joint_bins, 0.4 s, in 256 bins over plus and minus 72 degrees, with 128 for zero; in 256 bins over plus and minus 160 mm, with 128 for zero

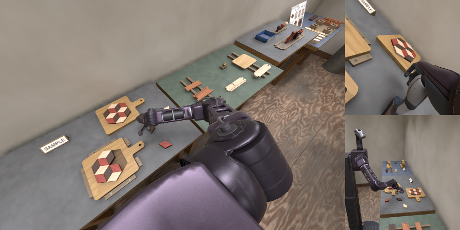R joints 32 42 -66 100 16 -55 58, 472 -133 58, 0 1 -100, 99 14 0, 35, tips 13 7 93, 13 72 94, 5 36 62, -8 34 56, -18 33 50. Torso joints 857. Base. Head -40 57. Camera 104 -47 704, 41 -34 -84, -64 -77 0

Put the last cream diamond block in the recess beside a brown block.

126 142 133 118 134 142 132 111 128 128 128 128 128 128 128 128 128 128 128 128 128 128 128 129 128 128 128 128 128
